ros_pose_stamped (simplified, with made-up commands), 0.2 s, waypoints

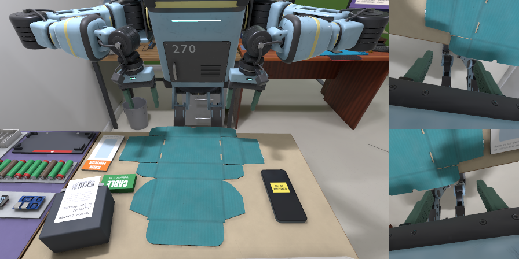R 352 -177 933, 0 9 -100, -1 -100 -9, 79. L 351 156 931, 0 -8 -100, -1 -100 8, 74. Base. Camera 949 25 1293, -79 -4 -62, -4 100 -1
right_pose: {position: {x: 0.3516, y: -0.1773, z: 0.9333}, orientation: {x: -0.999, y: 0.004, z: 0.000, w: 0.046}}
right_gripper: {position: 0.0790}
left_pose: {position: {x: 0.3514, y: 0.1559, z: 0.9310}, orientation: {x: 0.999, y: -0.003, z: 0.001, w: 0.040}}
left_gripper: {position: 0.0743}
base: {forward: 0.0000, left: 0.0000, turn_left: 0.000}

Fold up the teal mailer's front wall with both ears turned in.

right_pose: {position: {x: 0.3516, y: -0.1773, z: 0.8933}, orientation: {x: -0.999, y: 0.002, z: -0.002, w: 0.047}}
right_gripper: {position: 0.0440}
left_pose: {position: {x: 0.3514, y: 0.1559, z: 0.8910}, orientation: {x: 0.999, y: -0.002, z: -0.001, w: 0.045}}
left_gripper: {position: 0.0443}
base: {forward: 0.0000, left: 0.0001, turn_left: 0.000}
